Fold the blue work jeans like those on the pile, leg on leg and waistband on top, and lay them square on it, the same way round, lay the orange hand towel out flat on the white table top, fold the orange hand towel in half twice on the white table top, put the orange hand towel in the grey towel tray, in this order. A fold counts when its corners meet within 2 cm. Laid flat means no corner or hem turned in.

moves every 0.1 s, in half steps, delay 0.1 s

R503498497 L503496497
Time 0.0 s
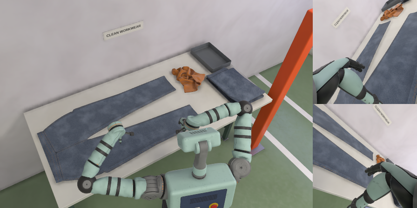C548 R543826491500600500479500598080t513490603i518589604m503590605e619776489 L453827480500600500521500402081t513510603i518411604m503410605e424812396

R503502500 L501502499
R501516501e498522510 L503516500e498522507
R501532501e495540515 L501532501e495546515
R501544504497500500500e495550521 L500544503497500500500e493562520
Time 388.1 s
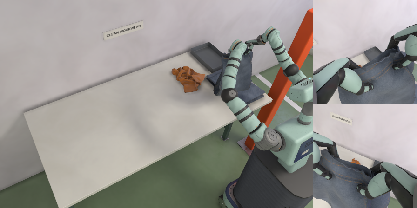C548 R645779612467589468453514587017t516532602i517572608m503552608e718791587 L628780601546588514551486415007t512473605i516454606m504453606e604773510

R523498501501496501500 L521498500501496501500
R528498504501496501500 L528498501501496501500
R532500506500494500500 L534500502501494501500
R536502507500494500500 L538500503501494501500
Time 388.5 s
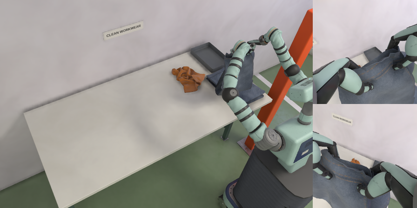C548 R650780614467589468451513586017t516532602i517572608m503552608e722793589 L633780602545588515554487417007t512473605i516454606m504453606e605772511

R538502506501494501500 L538500503503494500500
R536502507503494500500e517516509 L540500502503492500500
R536500507501492499500e513518505 L540500502500492500500
R536500507500492500500e517514506 L538500503500494500500
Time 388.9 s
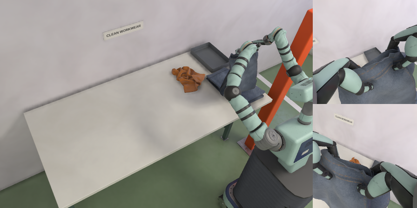C548 R657782616469589467446512584017t516532602i517572608m503552608e727796591 L641782604544588519558488420007t512473605i516454606m504453606e608771512

R536502507500494500500 L538500503501494501500
R536502507500494500500 L538502503501494501500
R535500506501494501500 L537502502503494500500
R535502506503494500500 L537500502503494500500
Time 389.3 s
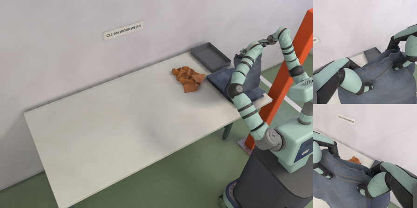C548 R665783619470589466442511581017t516532602i517572608m503552608e732799594 L650783606542588521562489423007t512473605i516454606m504453606e612769515

R535502506501492499500 L537500502501494501500
R535502506500492500500 L537500502501492501500
R535502506501494501500 L538500503501492499500
R536500507501494501500 L538500503501494499500
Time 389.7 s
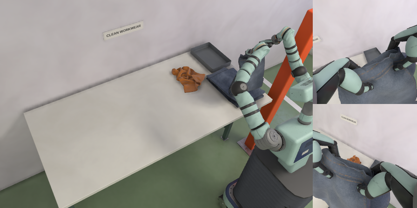C548 R673785621471589465437510577017t516532602i517572608m503552608e738801595 L658785607541588525567490426007t512473605i516454606m504453606e617768518

R535500506500494500500 L537502502501494501500
R534502504501494499500e513510502 L535500500501494501500
R528500504501494499500 L533498500503494500500
R524498503501496501500 L524498500503494500500
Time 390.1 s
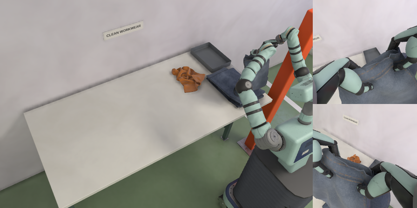C548 R681786623473589465434509574017t516532602i517572608m503552608e744804596 L666786609539588527570491429007t511473605i516454606m504453606e623766520

R520498501500496500500 L517498498
R513498499 L514498498500498500500
R506496497
L500494494
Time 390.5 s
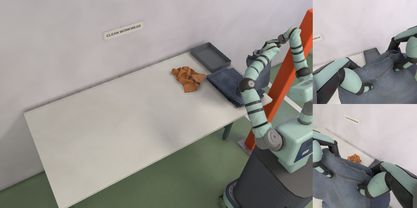C548 R685787624473589464432509573017t516532602i517572608m503552608e747804597 L670787610538588528572491431007t511473605i516454606m504453606e627766522

hold
hold
hold
R500494494501500501500
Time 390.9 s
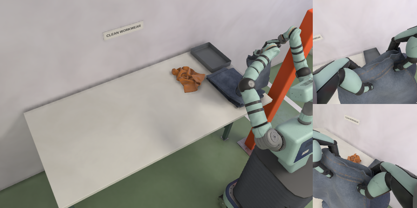C548 R685787624474589464432509573017t516532602i517572608m503552608e747804597 L670787610538588528572491431007t511473605i516454606m504453606e628766522

R499494493 L499492493
hold
hold
hold
